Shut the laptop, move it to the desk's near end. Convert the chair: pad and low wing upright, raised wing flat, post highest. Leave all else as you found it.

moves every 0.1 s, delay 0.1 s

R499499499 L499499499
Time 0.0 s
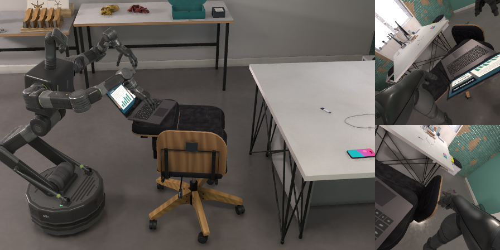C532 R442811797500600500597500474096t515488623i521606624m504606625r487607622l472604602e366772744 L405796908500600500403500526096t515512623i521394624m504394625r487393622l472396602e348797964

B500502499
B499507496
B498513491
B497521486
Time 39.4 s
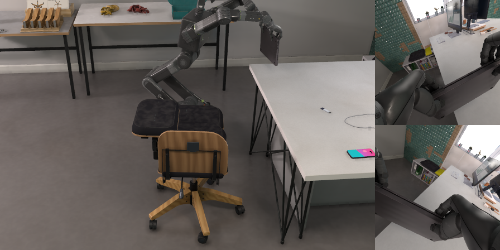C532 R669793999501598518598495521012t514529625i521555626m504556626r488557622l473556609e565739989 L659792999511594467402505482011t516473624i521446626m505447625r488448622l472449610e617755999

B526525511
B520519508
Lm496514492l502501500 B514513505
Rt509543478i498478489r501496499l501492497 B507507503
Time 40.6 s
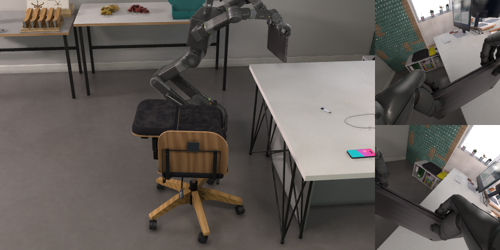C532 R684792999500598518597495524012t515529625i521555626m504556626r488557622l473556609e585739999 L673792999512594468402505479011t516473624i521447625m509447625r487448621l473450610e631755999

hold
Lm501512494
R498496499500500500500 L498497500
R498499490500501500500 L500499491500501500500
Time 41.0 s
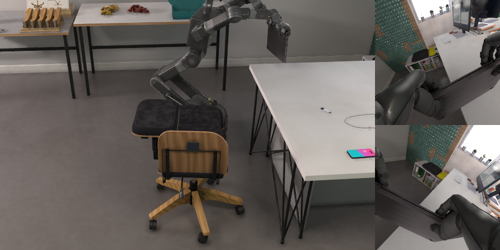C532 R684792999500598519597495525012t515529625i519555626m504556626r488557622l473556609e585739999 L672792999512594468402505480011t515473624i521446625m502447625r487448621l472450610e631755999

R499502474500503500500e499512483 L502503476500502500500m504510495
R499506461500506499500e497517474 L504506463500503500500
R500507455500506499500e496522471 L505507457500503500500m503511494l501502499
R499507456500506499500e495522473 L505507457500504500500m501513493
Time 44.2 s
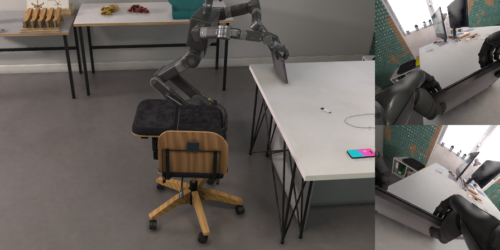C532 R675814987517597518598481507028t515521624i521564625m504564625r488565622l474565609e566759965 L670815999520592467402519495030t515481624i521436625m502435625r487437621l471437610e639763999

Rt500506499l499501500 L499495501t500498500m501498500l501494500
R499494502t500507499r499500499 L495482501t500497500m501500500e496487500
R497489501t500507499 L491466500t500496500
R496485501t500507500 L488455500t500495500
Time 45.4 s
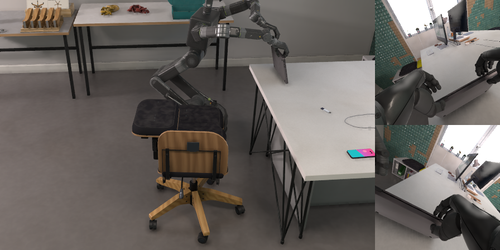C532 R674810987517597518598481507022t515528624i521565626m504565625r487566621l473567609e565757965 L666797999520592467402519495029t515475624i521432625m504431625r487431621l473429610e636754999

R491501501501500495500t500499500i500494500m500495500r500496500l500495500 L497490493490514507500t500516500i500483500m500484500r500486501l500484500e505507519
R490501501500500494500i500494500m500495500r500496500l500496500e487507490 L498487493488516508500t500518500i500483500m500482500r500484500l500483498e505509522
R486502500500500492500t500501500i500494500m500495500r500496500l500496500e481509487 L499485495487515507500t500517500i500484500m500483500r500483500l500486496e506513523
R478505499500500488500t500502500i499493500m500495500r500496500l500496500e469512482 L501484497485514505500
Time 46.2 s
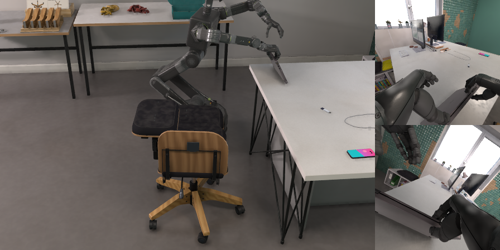C532 R662814986541589519590458506015t514522625i521552626m504553626r487555621l473556609e548762955 L665788999492578438404509525084t515503624i521404625m504403625r487403622l473405607e640763999

R477512503502499486500t506544481i498481491m500493495 L510488510487506500500e502516521
R477512501501500486500t508547478i498479489m500492495r502493497l501498499 L511487513486506499500
R480509500501501487500m500493497r502491496l501498499 L511489514487505498500
R483507500501500490500t507546479r502491496 L511492514490503497500
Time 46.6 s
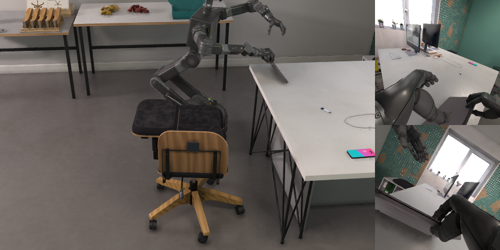C532 R654819986556580521581442506012t514525625i521551625m504552624r487553623l472552609e536780950 L669783999486567427406515531084t515503624i521404625m504403625r487403622l472403606e640768999

R486505501501500491500r502492496 L511494513491502497500
R488505500501500492500r502491496 L510494513492501497500
R488506500501501492500r502492496 L510495514492501498500
R489506501501500492500 L510496515492501497500
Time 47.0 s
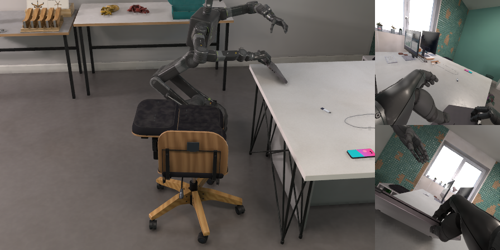C532 R650822986564574522575434506012t514525625i520551625m503552624r487552622l472551609e527794949 L673781999486559421407521532084t515503624i521404625m504403625r487403622l472403606e640774999

R489506501501500492500 L511498516492500496500
R490506501501500492500 L511499518493500496500
R490507501500501492500 L511500518493499496500
R490507501501501491500 L512499519493499496500e496510515
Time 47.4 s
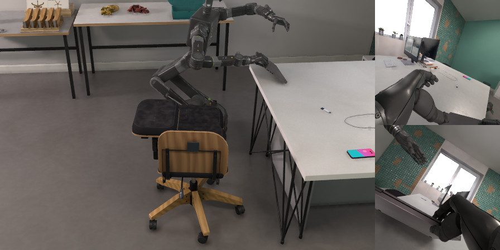C532 R646825986571567523568426506012t514525625i520551625m503552624r487552622l472551609e521806952 L677780999489552415409528530084t515503624i521404625m504403625r487403622l472403606e639778999

R489509501501500490500 L513501523492498494500
R486514500501500487500 L517505532492497491500
R484519500501500485500 L521509540491496489500
R482525499502501483500e481574557 L522513548491494487500
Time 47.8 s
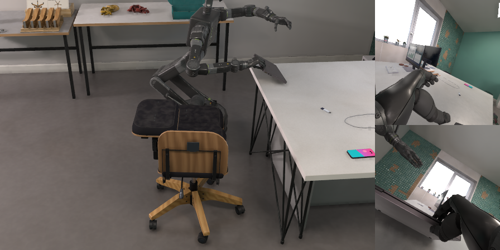C532 R641831985580555523555417505012t514525625i520551625m503552624r487552622l472551609e514823959 L685781999496543410411540523084t515503624i521404625m504403625r487403622l472403606e637785999

R483528499502501481500i498480490m501495497e488571566 L520517552491493485500
R484532498502501480500 L517523555493491484500
R486532499501501479500 L513525555496491483500
R489532499502500479500 L509528555498490482500
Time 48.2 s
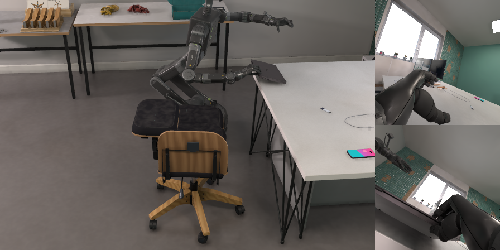C532 R635843985591534523534406503012t515525625i522551625m504552624r487551622l473551609e508850982 L693787999513533406420559510084t515503624i521404625m504403625r487403622l472403606e630802999

R491531500502500480500 L505529553500491482500
R494526500502500482500 L501532552501491482500
R496520501501500485500 L498531549503491482500
R498511501501500490500 L497522534502493487500
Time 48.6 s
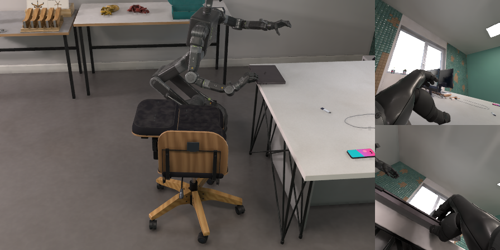C532 R632854984597510523510400501012t515525625i522551625m504552624r488551622l473551609e515861999 L696799999531528409435576502084t515503624i521404625m504403625r487403622l472403606e617821999

L498509515
Ri496478489r501491495
hold
hold
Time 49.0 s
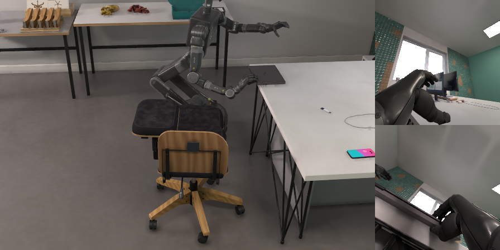C532 R632855984597503523503400501011t515526625i522552626m504553624r487552622l472552609e519863999 L695803999538527411442581500084t515503624i521404625m504403625r487403622l472403606e609829999

L499499500
Rt504537485i497481492m501495498r502492496
Rt501515496i499493497m500498499r501497499l500499500
Rt500499500i501500500m500501500r500501500l500501500
Rt500499500i500501500r500501500l500501500
Rt500498500i500501500m500502500r500502499l500502500
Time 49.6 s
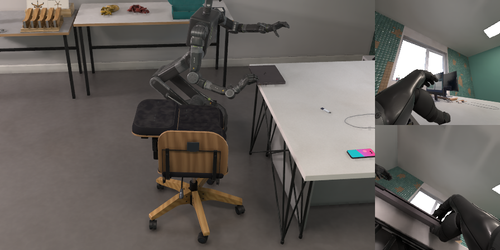C532 R632855985597503524503400501015t515525625i523554627m504555625r486554623l472553610e519863999 L695803999538526411442581500084t515503624i521404625m504403625r487403622l472403606e609829999

Rt500498500i500502500m500502500r500502499l500502500
Rt500496499i500508500m500506499r500505500l500506500
R499500500500500500500t500495500i500515498m500512500r499514499l499518500
Rt500498500i499515498m500512501r501509499l500516499
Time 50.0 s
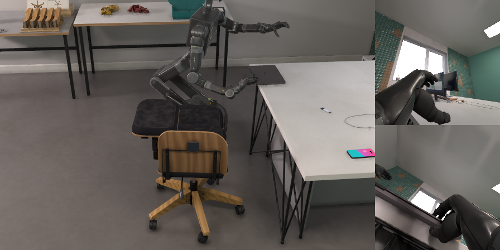C532 R632856985597504524504400501023t515522624i522559627m504559624r486558622l472558610e519863999 L695803999537527411442581500084t515503624i521404625m504403625r487403622l472403606e609829999

Rt500502500i499508499m500508501r501509500l501510499
R498499500t500504500l501503499 L499500502501500499500
R489499500500500501500i499499501l500501500 L495510514503498494500
R478498502500500502500 L491522529505495487500
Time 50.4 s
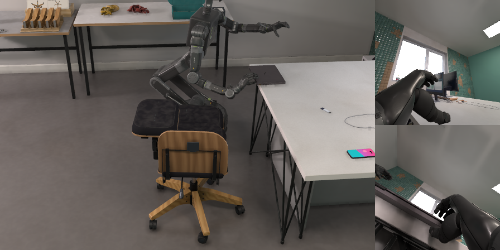C532 R631856985597503524503400501032t515523624i521570625m504569625r487569622l473572609e519863999 L695804999538527411443582500084t515503624i521404625m504403625r487403622l472403606e609829999

R477495513498501508500i500499500 L485531538507493483500
R484492527497502514500 L482532538508493481500
R491489537496502518500 L480532534509495481500
R494490538496503519500 L479533531510496482500
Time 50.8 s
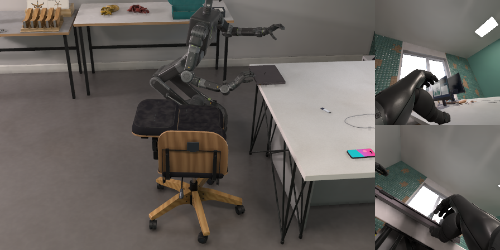C532 R624855991596517522516401503031t515524624i521569625m504569625r487570622l473572609e507861999 L690815999551525418462592504084t515503624i521404625m504403625r487403622l472403606e596837999

R500491532496502516500 L477533527511497482500e465517500
R506493524497502512500 L476531522511497483500e467515498
R511495513 L483522514507498488500e478510498
R512495506 L492510506503500494500e491503500
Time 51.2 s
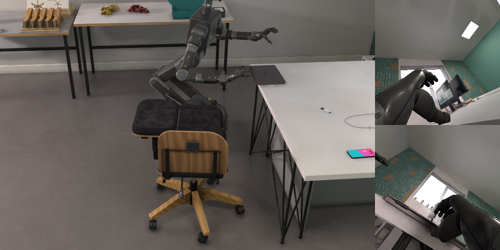C532 R625852999591537518536407507031t515524624i521569625m504569625r487570622l473572609e497856999 L682827999560523424483597516084t515503624i521404625m504403625r487403622l472403606e582844999

R512495501500500501500
R511494500
R515496500500500500500t501502500
R522498501
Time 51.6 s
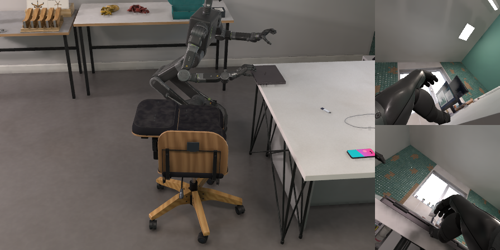C532 R628851999591538517538408507034t515520625i521569625m504569625r487570622l473572609e500856998 L681828999560522423486598517084t515503624i521404625m504403625r487403622l472403606e580845999

R528500502t500507499
R530500502t500509499
R524500501t500510499
R513499501t500511499
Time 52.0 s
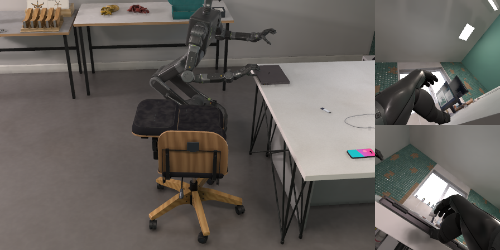C532 R637850999591538517538408507036t515519625i521569625m504569625r487570622l473572609e507858996 L681828999560522423486598517084t515503624i521404625m504403625r487403622l472403606e580845999

R495495499
R479489497500500498500t501511498
R473483483500502494500t501505499
R475479468501505489500t500497500e484504519
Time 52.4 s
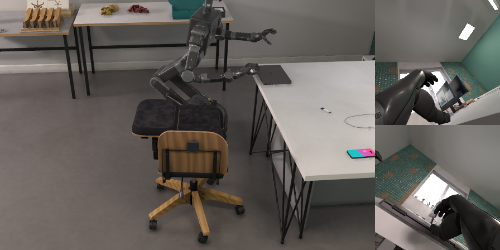C532 R634848999591537517537407507025t515530624i521569625m504569625r487570622l473572609e506857995 L681829999560522423486598517084t515503624i521404625m504403625r487403622l472403606e580845999

R481477456501507486500t500495501e495509523
R483478454501507485500t500495501e501509521
R483477453501507484500
R483477454501508484500
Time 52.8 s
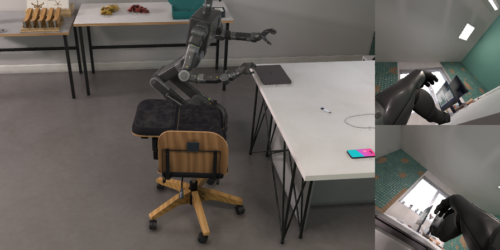C532 R626839987597520510520402504029t515525624i521569625m504569625r487570622l473572609e502859999 L681828999560522423486598517084t515503624i521404625m504403625r487403622l472403606e580845999

R483476455500508485500
R483476455500508485500
R483476454501507485500
R484477454501507485500
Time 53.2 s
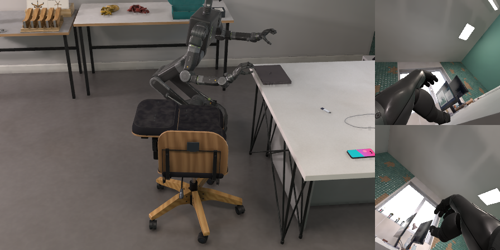C532 R619829969600500499500400503030t515524624i521569625m504569625r487570622l473572609e506861999 L681828999560522423486598517084t515503624i521404625m504403625r487403622l472403606e580845999

R484476454501508485500
R485478457501508486500
R489484470501505490500
hold
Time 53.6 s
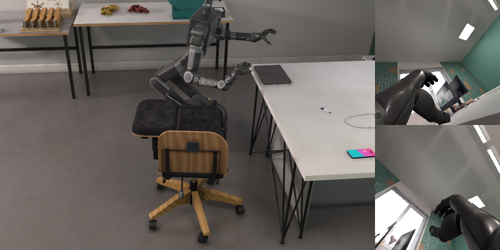C532 R614821954598483491483401502030t515524624i521569625m504569625r487570622l473572609e514862999 L681828999560522423486597517084t515503624i521404625m504403625r487403622l472403606e580845999

R499498497
R500499500
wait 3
R501501500 L501500499
hold
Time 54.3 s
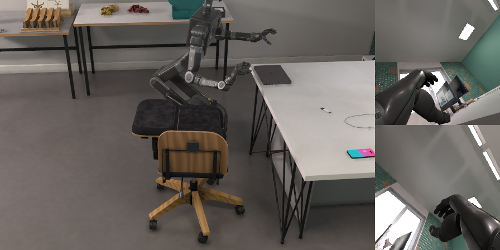C532 R612819950597479489479402502030t515524624i521569625m504569625r487570622l473572609e515862999 L681828999560522423486598517084t515503624i521404625m504403625r487403622l472403606e580845999

hold
hold
hold
B498499500
B493497501
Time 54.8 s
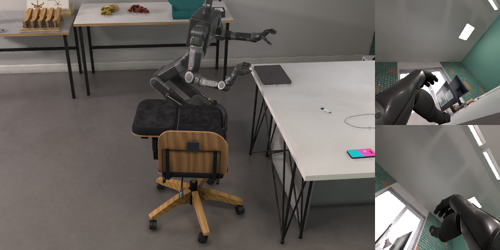C532 R613819950597479489479402502030t515524624i521569625m504569625r487570622l473572609e516862999 L681829999560522423486598517084t515503624i521404625m504403625r487403622l472403606e581845999

B487494502
B482491503
B477489503
B471487504
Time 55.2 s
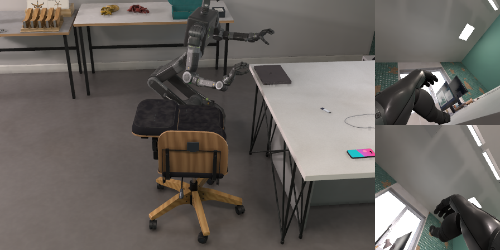C532 R608819950597479490479402502030t515524624i521569625m504569625r487570622l473572609e511862999 L675829999561522424486598517084t515503624i521404625m504403625r487403622l472403606e575845999

B465484505
B461482505
B456479506
B453478506
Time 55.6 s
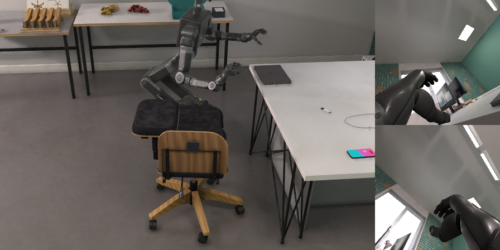C532 R593819950597479491479402502030t515524624i521569625m504569625r487570622l473572609e497862999 L659829999562522425486598517084t515503624i521404625m504403625r487403622l472403606e559845999

B448475508
B445474508
B441472508
B438471508
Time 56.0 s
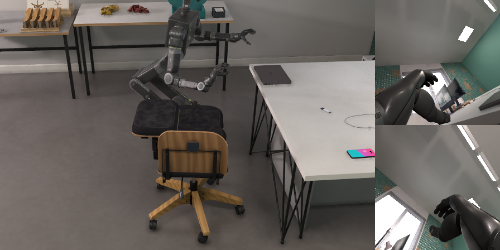C532 R573819948598479493479402501030t515524624i521569625m504569625r487570622l473572609e476862997 L634829999563522426485597517084t515503624i521404625m504403625r487403622l472403606e534845999

B435469509
B434469509
B433468509
B430467510
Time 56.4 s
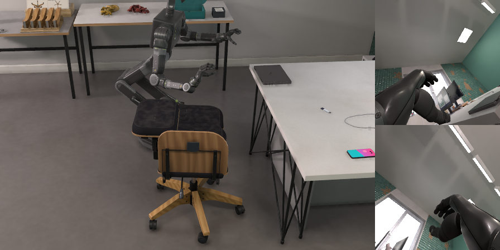C532 R547819945598479496479402501030t515524624i521569625m504569625r487570622l473572609e450862992 L604829999565522428485598516084t515503624i521404625m504403625r487403622l472403606e503845999

B429466510
B429466510
B429467510
B430467510
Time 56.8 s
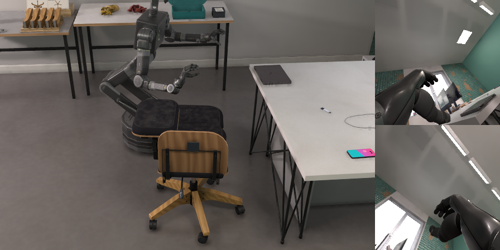C532 R519819942598479498479402500030t515524624i521569625m504569625r487570622l473572609e421862986 L571828999567522429485598516084t515503624i521404625m504403625r487403622l472403606e469845999

B431467510
B432468509
B434469509
B436470509
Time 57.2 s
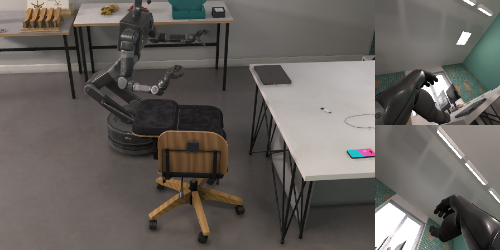C532 R492819937598479501479402500030t515524624i521569625m504569625r487570622l473572609e392862979 L539829999569522431484598516084t515503624i521404625m504403625r487403622l472403606e435845999

B439471509
B442472508
B445474507
B449476507
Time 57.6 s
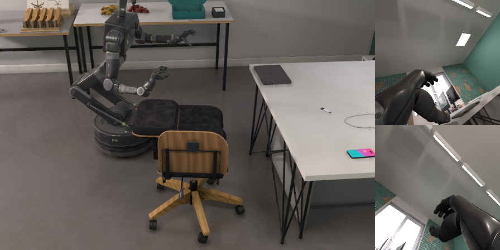C532 R468819933598479504479402499030t515524624i521569625m504569625r487570622l473572609e367862972 L511828999571522433484598515084t515503624i521404625m504403625r487403622l472403606e405845999

B453478507
B457480506
B462482505
B467484504
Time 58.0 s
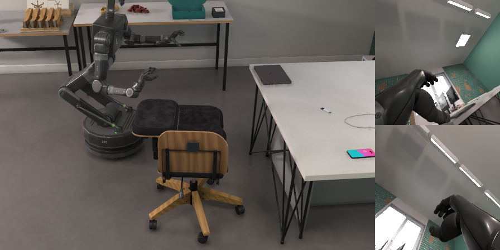C532 R450819929598479505479402499030t515524624i521569625m504569625r487570622l473572609e348862966 L490828999572522434484598515084t515503624i521404625m504403625r487403622l472403606e381845999

B472487504
B477490503
B482492503
B488494502
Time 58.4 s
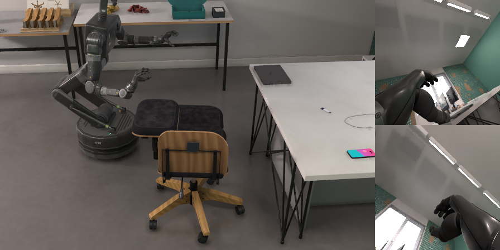C532 R440819927598479506479402499030t515524624i521569625m504569625r487570622l473572609e336862962 L479828999573522435484598515084t515503624i521404625m504403625r487403622l472403606e367845999

hold
B498497500
B498492500
B496483501
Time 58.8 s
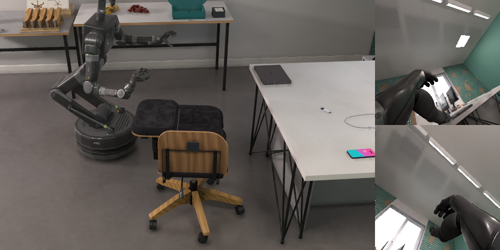C532 R438819926598479507480402499030t515524624i521569625m504569625r487570622l473572609e333862961 L475829999573522435483597515084t515503624i521404625m504403625r487403622l472403606e364845999

B494474502
B491466503
B489458503
B488451504
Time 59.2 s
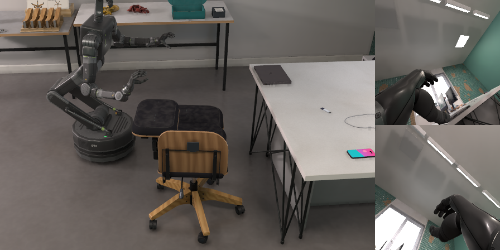C532 R434819916598479507479402498030t515524624i521569625m504569625r487570622l473572609e330862952 L471829999573522436483597515084t515503624i521404625m504403625r487403622l472403606e359845999

B487445504
B485440505
B484435505
B483432506
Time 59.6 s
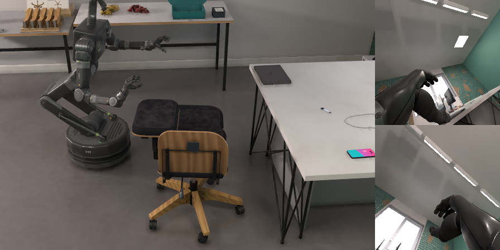C532 R427819895598479508480402498030t515524624i521569625m504569625r487570622l473572609e322862931 L461829999574522437483597514084t515503624i521404625m504403625r487403622l472403606e350845999

B483430505
B482428506
B482427506
B482428506
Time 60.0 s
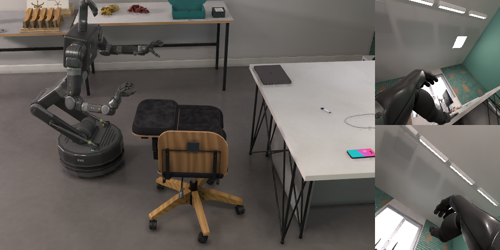C532 R418819869597479510480402498030t515524624i521569625m504569625r487570622l473572609e313862903 L449829999575522438483598514084t515503624i521404625m504403625r487403622l472403606e337845999

B483431505
B483432505
B484437505
B486442504
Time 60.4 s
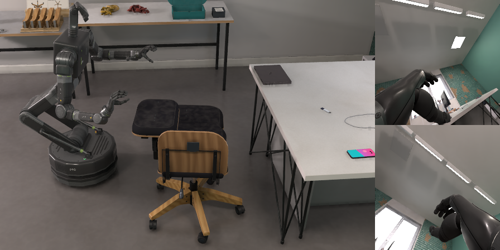C532 R410819846597479511479402497030t515524624i521569625m504569625r487570622l473572609e304862875 L440829999576522439483597514084t515503624i521404625m504403625r487403622l472403606e325845999

B487449504
B489455504
B490461503
B493469502
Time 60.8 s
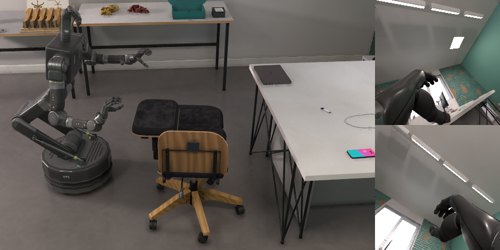C532 R404819824597479513479402497030t515524624i521569625m504569625r487570622l473572609e298862854 L430828999577522440483598514084t515503624i521404625m504403625r487403622l472403606e317845999

B495478501
B497487501
hold
hold
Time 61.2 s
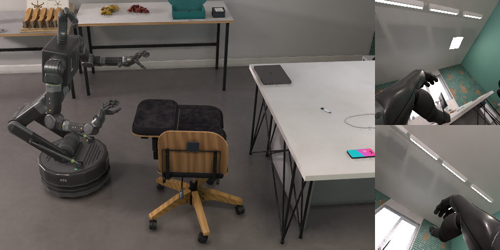C532 R402819816597479513479402497030t515524624i521569625m504569625r487570622l473572609e295862845 L428828996577522440482597514084t515503624i521404625m504403625r487403622l472403606e313845999

hold
hold
hold
hold
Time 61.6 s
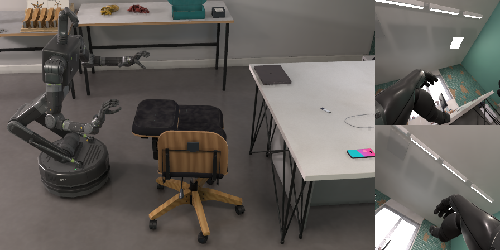C532 R402819817597479513480402497030t515524624i521569625m504569625r487570622l473572609e295862845 L428829997577522440482598513084t515503624i521404625m504403625r487403622l472403606e313845999

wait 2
Ri500501500
Rt500490501i500513500m500506500r500502500
Rt497469500i500531497m500521500r500514500l499506500
Rt500451490i500547489m500545492r500535496l498523497
